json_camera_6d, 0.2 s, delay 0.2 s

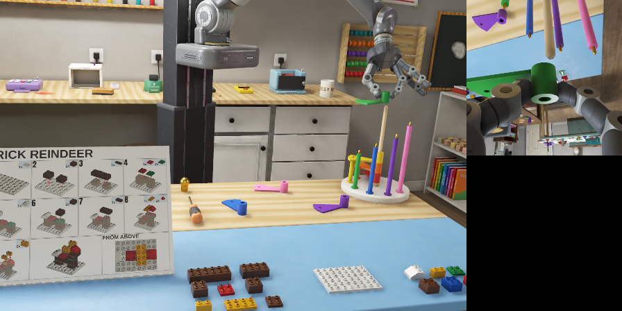R 502 -209 1604, -6 95 -31, 99 2 -14, 20, tips 0 -23 175, 30 126 156, 0 21 177, -30 126 155. Base. Camera 1311, 5 -96 -29
{"arm": {"position": [0.502, -0.209, 1.604], "rotation": [0.126, 0.312, 0.941, 0.990, 0.020, -0.139], "gripper": 0.020, "thumb": [0.000, -0.023, 0.175], "index": [0.030, 0.126, 0.156], "middle": [0.000, 0.021, 0.177], "ring": [-0.030, 0.126, 0.155]}, "base": [0.000, 0.000, 0.000]}

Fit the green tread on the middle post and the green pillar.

{"arm": {"position": [0.511, -0.208, 1.609], "rotation": [0.123, 0.311, 0.942, 0.991, 0.019, -0.135], "gripper": 0.006, "thumb": [0.000, -0.006, 0.168], "index": [0.030, 0.126, 0.155], "middle": [0.000, -0.007, 0.165], "ring": [-0.030, 0.126, 0.155]}, "base": [0.000, 0.000, 0.000]}
